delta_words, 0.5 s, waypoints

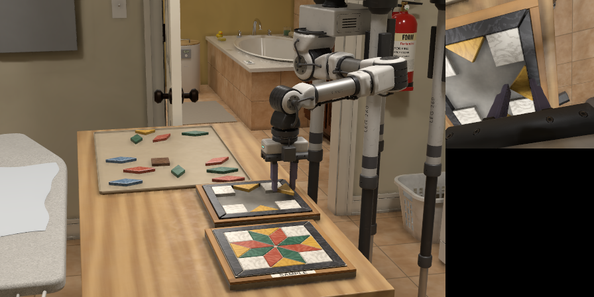R 155 606 1649, 0 100 -1, 98 1 22, 36. Base. Camera 655, 0 29 96, 100 0 0

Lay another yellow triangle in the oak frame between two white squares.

R down 12 tipaway 0 close 5 B500499500
